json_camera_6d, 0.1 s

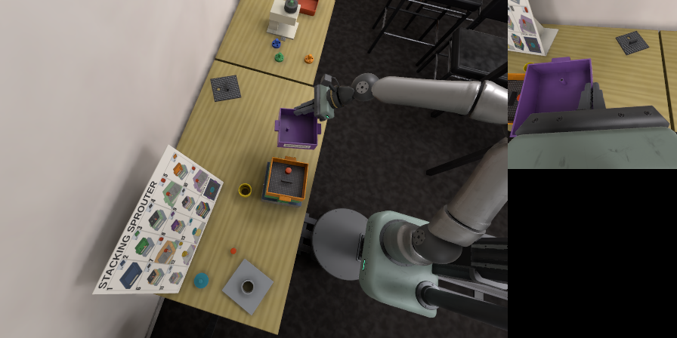R 155 -205 815, -75 14 64, 7 -96 29, 3. Base. Camera 906, 4 -29 -96
{"arm": {"position": [0.155, -0.205, 0.815], "rotation": [-0.656, -0.260, -0.708, 0.068, -0.955, 0.288], "gripper": 0.003}, "base": [0.000, 0.000, 0.000]}

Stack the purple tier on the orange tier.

{"arm": {"position": [0.139, -0.188, 0.792], "rotation": [-0.651, -0.163, -0.741, -0.090, -0.953, 0.288], "gripper": 0.000}, "base": [0.000, 0.000, 0.000]}
